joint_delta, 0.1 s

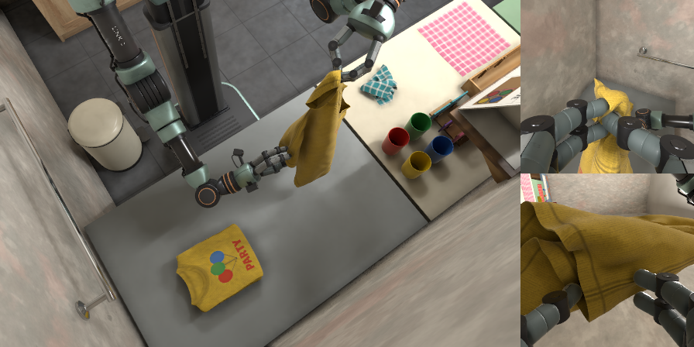R joints 21 1 44 110 -86 -118, 537 -24 230, 21 94 27, -6 -26 96, 47, tips 0 -32 145, 12 32 146, -12 32 146. L joints 34 11 117 70 -96 65, 538 82 536, 35 -84 -41, -92 -38 0, 0, tips 0 4 142, 12 -6 145, -12 -6 145. Torso joints 848. Base. Camera 813 -303 1197, -27 19 -94, 56 83 1

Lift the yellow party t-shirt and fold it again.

R503496496498502499468t500522493i500483496m500483496 Lt500485491i500514493m500514493
